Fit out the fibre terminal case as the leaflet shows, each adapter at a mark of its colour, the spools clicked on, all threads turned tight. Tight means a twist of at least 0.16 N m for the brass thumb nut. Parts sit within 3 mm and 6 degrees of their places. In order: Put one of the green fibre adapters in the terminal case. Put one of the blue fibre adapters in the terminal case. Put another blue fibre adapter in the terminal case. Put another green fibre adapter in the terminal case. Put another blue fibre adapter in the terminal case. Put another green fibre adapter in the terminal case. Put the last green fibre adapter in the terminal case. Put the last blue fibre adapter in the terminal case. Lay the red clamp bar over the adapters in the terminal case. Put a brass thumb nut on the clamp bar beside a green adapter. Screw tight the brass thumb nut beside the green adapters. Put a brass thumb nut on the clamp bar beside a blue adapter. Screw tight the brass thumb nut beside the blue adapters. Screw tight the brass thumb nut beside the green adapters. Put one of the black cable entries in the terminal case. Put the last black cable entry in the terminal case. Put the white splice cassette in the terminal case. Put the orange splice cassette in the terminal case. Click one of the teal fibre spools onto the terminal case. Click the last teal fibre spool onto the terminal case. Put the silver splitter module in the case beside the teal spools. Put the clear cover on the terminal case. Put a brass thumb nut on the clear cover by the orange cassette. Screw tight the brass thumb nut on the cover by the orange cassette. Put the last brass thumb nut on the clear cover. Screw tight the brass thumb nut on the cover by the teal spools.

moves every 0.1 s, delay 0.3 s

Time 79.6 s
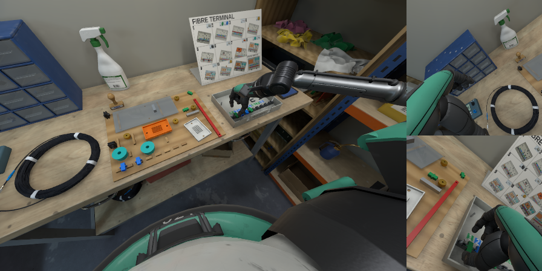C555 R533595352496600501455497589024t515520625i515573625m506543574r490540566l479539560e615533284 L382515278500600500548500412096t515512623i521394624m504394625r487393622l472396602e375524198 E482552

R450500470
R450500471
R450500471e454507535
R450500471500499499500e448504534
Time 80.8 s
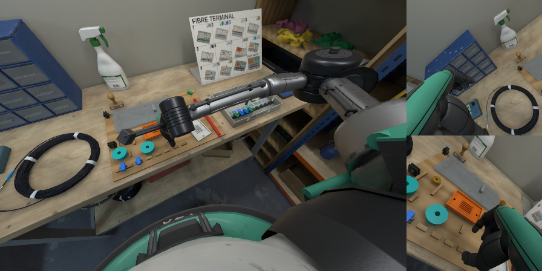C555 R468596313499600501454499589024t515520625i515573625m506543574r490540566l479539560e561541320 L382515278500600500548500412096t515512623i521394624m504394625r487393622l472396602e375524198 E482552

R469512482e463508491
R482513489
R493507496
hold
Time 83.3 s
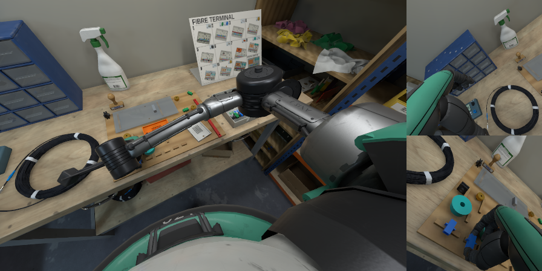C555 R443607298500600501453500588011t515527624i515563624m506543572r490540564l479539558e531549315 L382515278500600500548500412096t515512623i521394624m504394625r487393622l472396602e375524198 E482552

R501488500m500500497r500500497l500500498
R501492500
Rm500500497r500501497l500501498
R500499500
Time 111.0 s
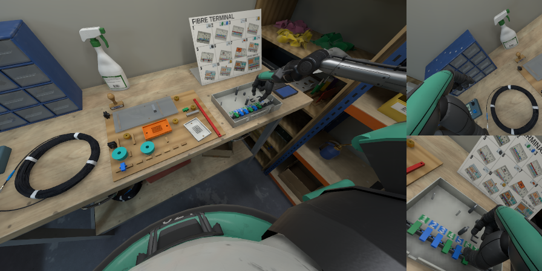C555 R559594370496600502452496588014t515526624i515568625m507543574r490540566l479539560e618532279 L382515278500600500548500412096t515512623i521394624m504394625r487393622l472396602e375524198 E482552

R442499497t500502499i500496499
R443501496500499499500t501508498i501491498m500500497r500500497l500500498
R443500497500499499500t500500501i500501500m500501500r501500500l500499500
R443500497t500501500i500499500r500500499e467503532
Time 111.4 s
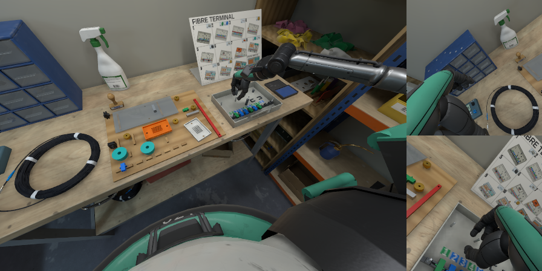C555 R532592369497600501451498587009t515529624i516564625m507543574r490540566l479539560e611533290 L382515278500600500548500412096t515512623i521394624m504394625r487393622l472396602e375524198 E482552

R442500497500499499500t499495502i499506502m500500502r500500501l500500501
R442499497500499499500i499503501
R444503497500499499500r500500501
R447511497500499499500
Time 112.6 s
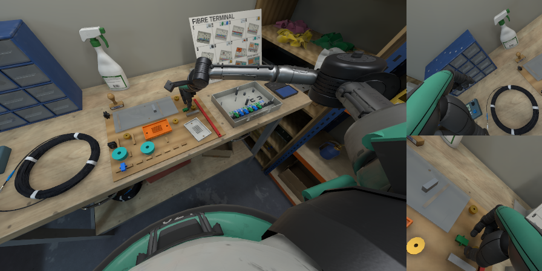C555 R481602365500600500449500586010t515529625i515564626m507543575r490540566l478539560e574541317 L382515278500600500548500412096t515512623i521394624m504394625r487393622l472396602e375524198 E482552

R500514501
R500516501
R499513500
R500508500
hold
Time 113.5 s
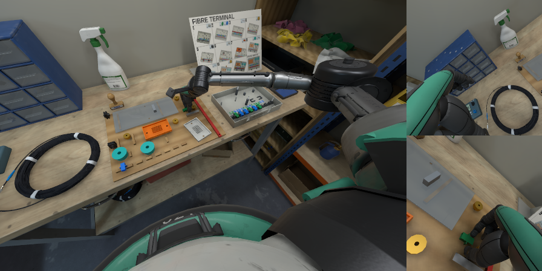C555 R480608366500600501449499586010t515529625i515564625m507543575r490540566l478539560e573544317 L382515278500600500548500412096t515512623i521394624m504394625r487393622l472396602e375524198 E482552

Rt500506498i500496499
Rt501512496i501490497m500500498r500500498l501500498
Rt501516495i502487495m500500497r500500497
R500500500t502517495i503484494l501500497
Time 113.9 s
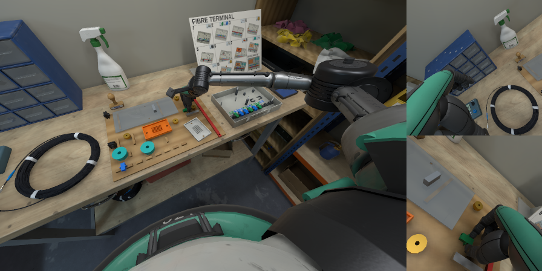C555 R480608366500600500449499586004t515532625i516560626m507543575r490540566l478539560e573544317 L382515278500600500548500412096t515512623i521394624m504394625r487393622l472396602e375524198 E482552

R500496499t502517494i503484494m500500497r500500497
R500490500t502517494m500500497r500500497l501500497
R500486500m500500497r500500497
R500487500t502515495m500500497r500500497l500500498
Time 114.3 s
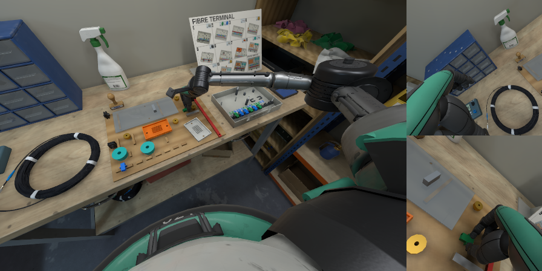C555 R481608366500600500449500586000t515536624i516558625m507544572r490540563l479539557e573544316 L382515278500600500548500412096t515512623i521394624m504394625r487393622l472396602e375524198 E482552

R500492500i502485494m500500497r500500497l500500498
hold
Rm500500497r500501498l500501498
hold
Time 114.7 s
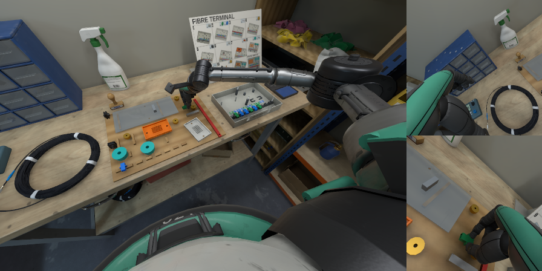C555 R480604366500600501449499586000t515536624i517558625m507544568r490540560l479539554e574543316 L382515278500600500548500412096t515512623i521394624m504394625r487393622l472396602e375524198 E482552

R500499502t502514495i502486495m500500497
R498494511501500501500m500501498r499501499l500501499
R496491520502500502500e493495503
R495500523502500503500
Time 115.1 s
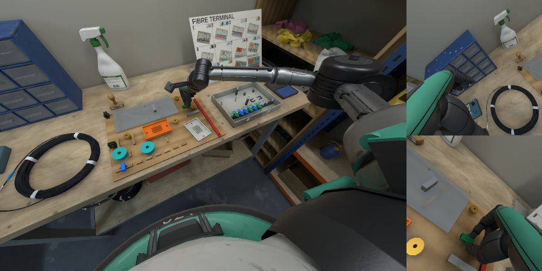C555 R480603366500600500449500586000t515536624i516558625m507544565r491541558l479540552e574542316 L382515278500600500548500412096t515512623i521394624m504394625r487393622l472396602e375524198 E482552

R496512519i503485494m500500499r500501499l500501499
R498516510501500501500
R500511504
R500509500
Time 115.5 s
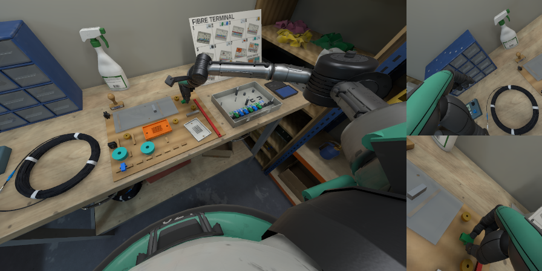C555 R479603373497600502449497586001t515536624i516558625m507545563r490541557l478541552e571542317 L382515278500600500548500412096t515512623i521394624m504394625r487393622l472396602e375524198 E482552

R500507500t503517495i502484494r500501499
R500505500
hold
R500500499
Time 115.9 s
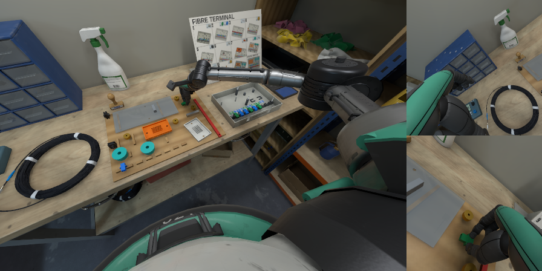C555 R478608375496600503449496586001t515535624i517558625m507545563r490542556l478542551e569544317 L382515278500600500548500412096t515512623i521394624m504394625r487393622l472396602e375524198 E482552

Rt502514495i501486495
Rt502510497i501490497
Rt501503499i501496499
Rt500499500i501500500
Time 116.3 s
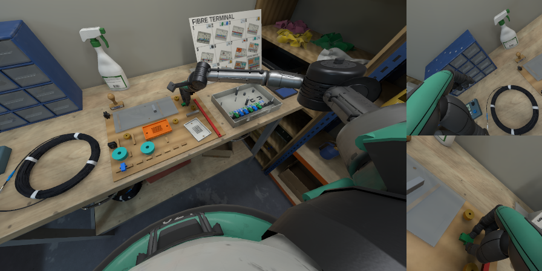C555 R478608375496600503449496586000t515536625i517558625m507545563r490543555l478542551e569545317 L382515278500600500548500412096t515512623i521394624m504394625r487393622l472396602e375524198 E482552

Rt500498500i501501500
Rt500498500i500501500
Rt500498500i500502500
Rt500493500i499505499m500500502r500499502l500499501
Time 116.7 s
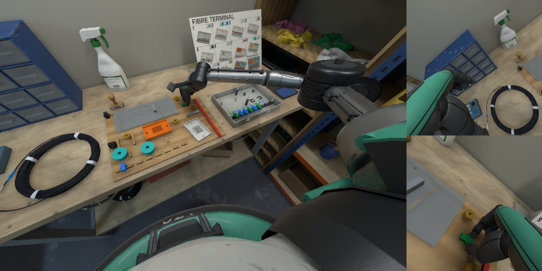C555 R478608375496600503449496586002t515535625i516560626m507545563r490543555l478542551e569545317 L382515278500600500548500412096t515512623i521394624m504394625r487393622l472396602e375524198 E482552

Rt500487500i499510500
Rt500486500i499508500m500499507r500499505l501498505
Rt500489499m499498508r500499504l501499504
Rt500493499m499499507r500499507l501499506
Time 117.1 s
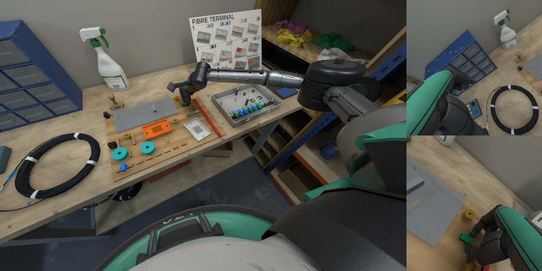C555 R478608375496600503449496586008t515531624i516563625m507545564r490542556l478541551e569545317 L382515278500600500548500412096t515512623i521394624m504394625r487393622l472396602e375524198 E482552

Rt500497500m499500505
R500499500t500503501m500500502r500499504l500499504
R500491500t500505501m500501502r500500502l500500502
R500483500500499500500t500502501i500503500l500500501
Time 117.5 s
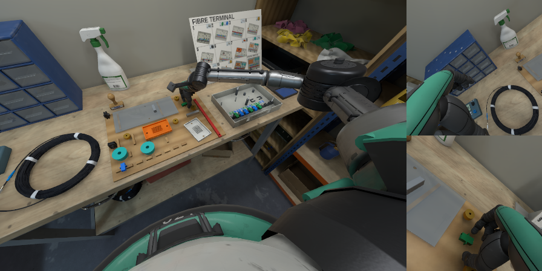C555 R478608375497600503449496586023t515518624i516570626m506543572r490541563l479540557e569545317 L382515278500600500548500412096t515512623i521394624m504394625r487393622l472396602e375524198 E482552

R500481500501494499500
R499485500501488498500t500498500
R499491500502483498500i499501500
R499495500502482498500e502493501
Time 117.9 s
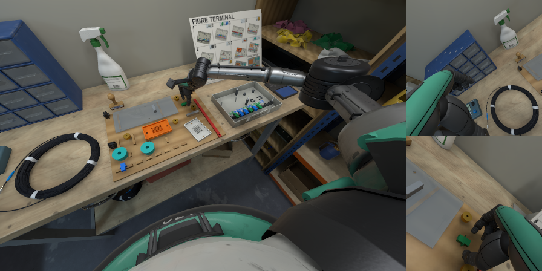C555 R478605375497600503448496586020t515522625i516571626m506543574r490540566l479539559e570544317 L382515278500600500548500412096t515512623i521394624m504394625r487393622l472396602e375524198 E482552

R499497499502482498500
R499498499502481497500
R499499499503481498500
R499499499503481498500
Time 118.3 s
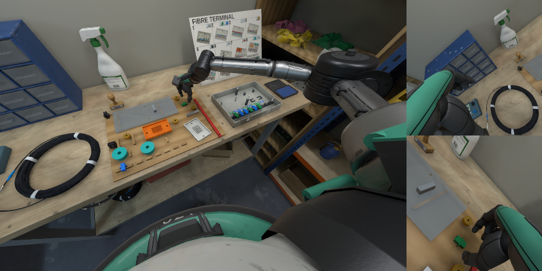C555 R478601375499600505429496570024t515520625i515573626m506544574r490540566l479539559e571541318 L382515278500600500548500412096t515512623i521394624m504394625r487393622l472396602e375524198 E482552

R500500499503482498500
R500499499503481498500
R500500499503481498500
R499500499503481499500
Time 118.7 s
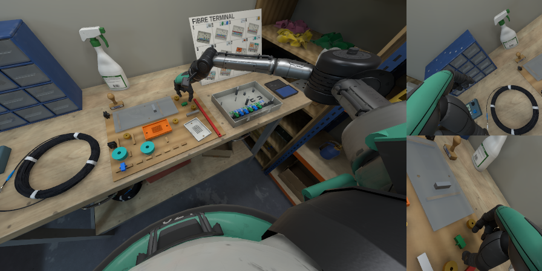C555 R477600374501600509412497548024t515520625i515573626m506544574r490540566l479539559e571540318 L382515278500600500548500412096t515512623i521394624m504394625r487393622l472396602e375524198 E482552

R499500499503482499500
R500499500504482499500
R500500499504481499500e495502501
R500500499504481499500
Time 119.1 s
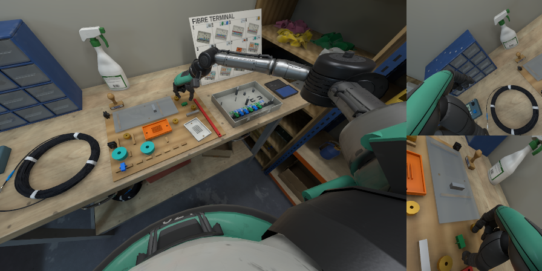C555 R477600374500599513403497523024t515520625i515573626m506544574r490540566l479539559e570542318 L382515278500600500548500412096t515512623i521394624m504394625r487393622l472396602e375524198 E482552

R500499499504481499500
R500500499503481500500
R500500499503481500500
R500500499504481500500
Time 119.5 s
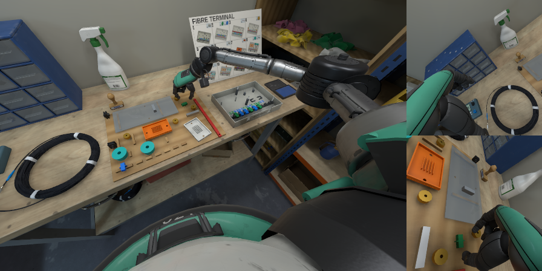C555 R477600374498598518400498496024t515520625i515573626m506544574r490540566l479539559e568543318 L382515278500600500548500412096t515512623i521394624m504394625r487393622l472396602e375524198 E482552

R500500499504482500500
R500501499503482501500
R500503499503482501500
R500504500503483501500
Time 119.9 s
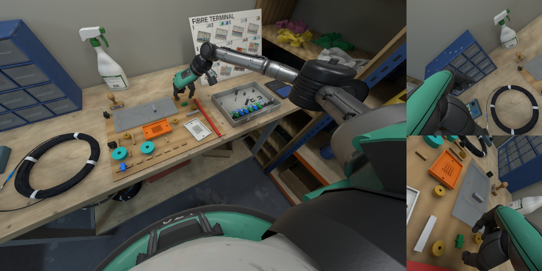C555 R477600373492597522405499469024t515520625i515573626m506544574r490540566l479539559e565546318 L382515278500600500548500412096t515512623i521394624m504394625r487393622l472396602e375524198 E482552

R500502500502489501500
R500501500501496500500
hold
hold
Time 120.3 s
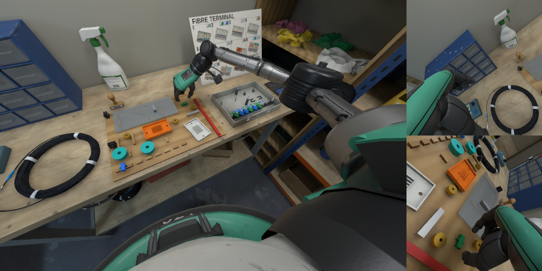C555 R476602373485596523416499446024t515520625i515573626m506544574r490540566l479539559e560548318 L382515278500600500548500412096t515512623i521394624m504394625r487393622l472396602e375524198 E482552

R501506499
R502512499e501501499
R502514499
R501511499
